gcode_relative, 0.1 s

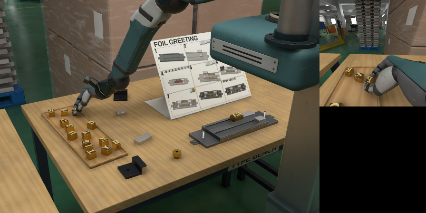R 700 329 876, 18 62 -76, 96 -28 0, 13, tips 15 27 125, 15 65 126, 6 44 74. Base. Camera -449 706 1450, 76 -49 -43, -54 -84 1

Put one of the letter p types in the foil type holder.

G91 G1 X-4.0 Y-0.8 Z0.2 A-4.3 B1.0 C3.1 S12.3
